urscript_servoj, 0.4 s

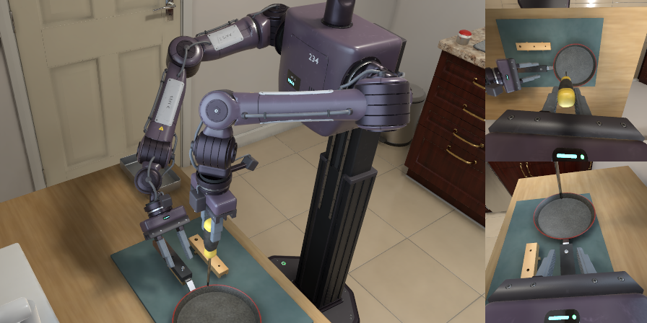R joints 83 4 -126 57 -9 34 -106, 558 137 86, -7 73 -68, 100 9 -1, 42. L joints 123 38 -125 87 -78 26 133, 544 264 290, 0 0 -100, 0 100 0, 29. Torso joints 827. Base. Camera 925 927 1042, -45 -67 -60, -86 51 7
servoj([1.4437, 0.0687, -2.1956, 0.9987, -0.1589, 0.6002, -1.8577]) # right
rq_move(159) # right
servoj([2.1484, 0.6716, -2.1821, 1.5184, -1.3657, 0.4477, 2.3255]) # left
rq_move(189) # left
set_torso([0.827])
set_base([0.000, 0.000, 0.0000])

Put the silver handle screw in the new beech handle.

servoj([1.4123, 0.0282, -2.1962, 0.9488, -0.1528, 0.5965, -1.8596]) # right
rq_move(203) # right
rq_move(254) # left
